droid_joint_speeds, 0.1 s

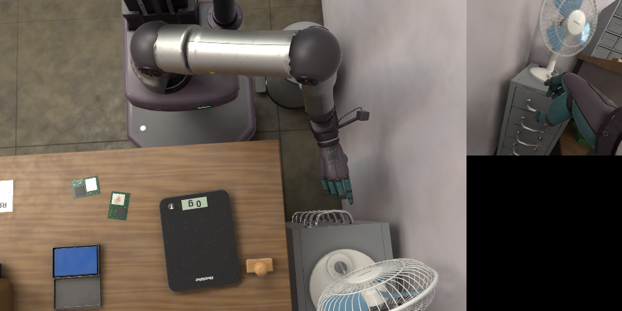R joints -72 65 3 101 65 -67 7, 364 467 139, 51 36 -79, 86 -10 51, 55, tips 15 19 125, 21 102 126, 4 76 125, -12 76 122, -28 76 109. Torso joints 531. Camera 422 146 1250, -14 1 -99, 6 100 0

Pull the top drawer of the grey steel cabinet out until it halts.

[-0.03, 0.29, -0.15, -0.24, -0.07, 0.05, -0.07, 0.44, 0.000, -0.009, -0.010, 0.000, -0.011, 0.001, 0.000, 0.024, 0.000, 0.000, 0.110, 0.000, -0.001, 0.106, 0.000, 0.009]
